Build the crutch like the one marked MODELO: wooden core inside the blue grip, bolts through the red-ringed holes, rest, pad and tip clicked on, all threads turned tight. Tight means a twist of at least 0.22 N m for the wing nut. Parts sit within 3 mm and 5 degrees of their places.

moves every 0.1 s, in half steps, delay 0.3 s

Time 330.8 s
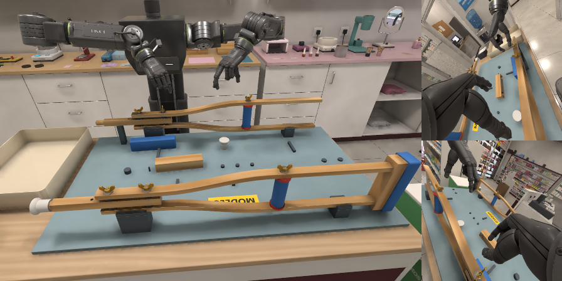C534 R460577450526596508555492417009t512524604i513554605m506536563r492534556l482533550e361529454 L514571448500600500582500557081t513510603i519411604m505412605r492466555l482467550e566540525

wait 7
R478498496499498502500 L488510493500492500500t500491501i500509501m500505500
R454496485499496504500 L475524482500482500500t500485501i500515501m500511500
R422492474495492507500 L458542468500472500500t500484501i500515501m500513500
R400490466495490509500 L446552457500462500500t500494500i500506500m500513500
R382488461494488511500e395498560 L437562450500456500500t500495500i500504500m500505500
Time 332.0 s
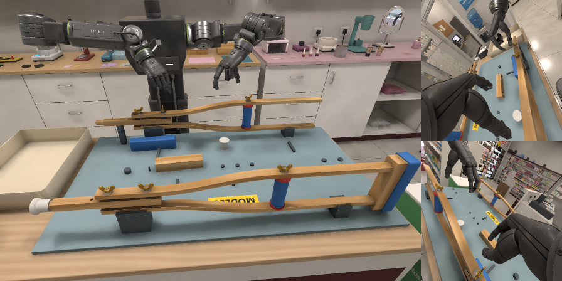C534 R459577449525596508555492417009t512524604i513554605m506536563r492534556l482533550e361529454 L513572448499600500581500559079t513506604i520416605m505413605r492466555l482467550e566539525

R375488459495486513500 L435568444498452499500t500498500i500501500
R373488458495486513500 L433572444498452499500t500489500i500506500m500503500
R372488455495486513500 L433572444498450499500t500499500i500501500m500502500e464484400
R372488455493486512500 L431570443497450501500m500502500
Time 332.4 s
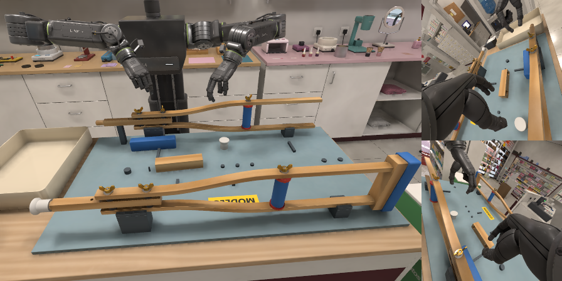C534 R442576444520598507560493421009t512524604i513554605m506536563r492534556l482533550e346529461 L505582440500600501566499575055t513495604i520427605m505426605r492466555l482467550e565536518

R372488455493486512500 L432570441497450501500
R372488455493486514500 L432570441497450501500
R373490456495486515500 L432572441498450499500
R378490460495488513500e460514556 L434572442498450499500
